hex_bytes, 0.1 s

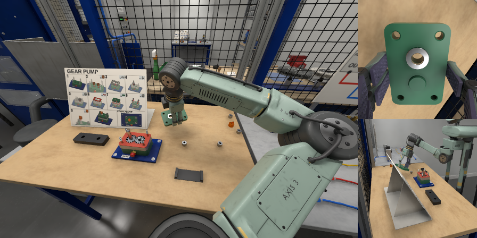R -23 342 449, -3 91 41, -34 -39 86, 74. Base. Camera 1295, 0 63 78, 100 0 0

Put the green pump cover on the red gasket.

91E7E979185982A8D0777800800800
